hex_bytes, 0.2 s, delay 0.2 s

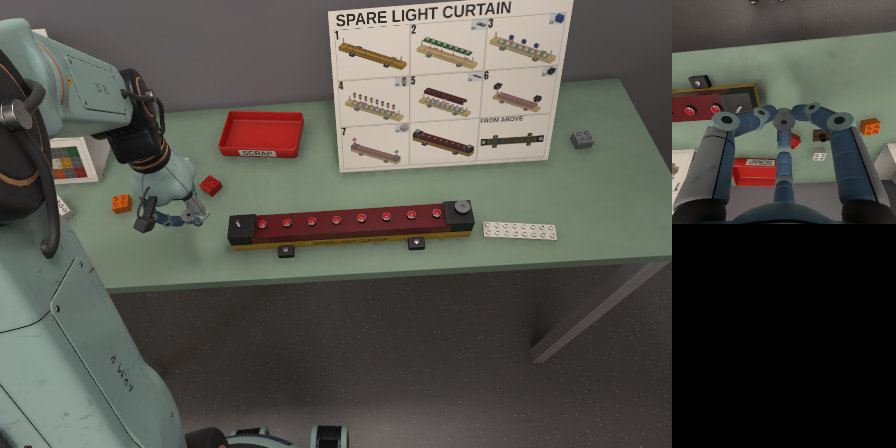R -297 614 410, 0 100 0, -84 0 54, 20, tips 0 -18 146, 16 9 146, -15 9 146. Base. Camera 722, -6 85 53, 100 7 0

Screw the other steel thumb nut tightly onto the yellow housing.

7AE7317F77F97FC3FCF728008277E67D97DA7D983F7E57CD800800800
